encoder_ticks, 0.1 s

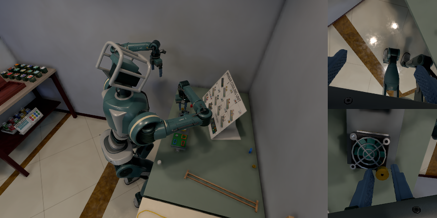R joints 90 16 -90 95 -90 90 -167, 432 -6 104, 0 -1 -100, -91 41 0, 28. L joints 135 61 -112 110 -64 100 -133, 385 288 280, 0 0 -100, 0 -100 0, 110. Torso joints 299. Base. Camera -154 -761 1011, 35 63 -69, 86 -51 -2
3069,2229,1023,3124,1022,3075,147,28,3588,2743,773,3302,1319,3186,538,110,299,0,0,2048

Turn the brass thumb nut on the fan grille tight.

3068,2229,1024,3123,1022,3075,277,0,3588,2743,773,3302,1319,3186,538,110,299,0,0,2048
